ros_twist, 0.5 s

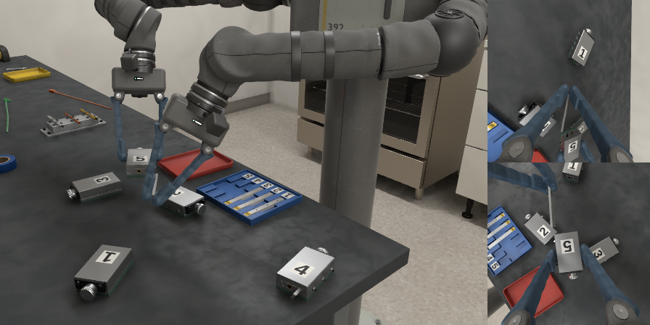R 463 -363 80, 41 14 -90, 48 -88 8, 49. L 598 -265 75, 39 -41 -82, 31 -79 54, 2. Camera 1195 77 437, -87 -28 -41, -30 95 -1

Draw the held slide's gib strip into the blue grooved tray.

right_twist: {linear: {x: -0.032, y: -0.210, z: -0.004}, angular: {x: 0.05, y: 0.07, z: 0.13}}
right_gripper: {position: 0.040}
left_twist: {linear: {x: -0.152, y: 0.006, z: -0.010}, angular: {x: 0.80, y: -0.08, z: -1.21}}
left_gripper: {position: 0.000}
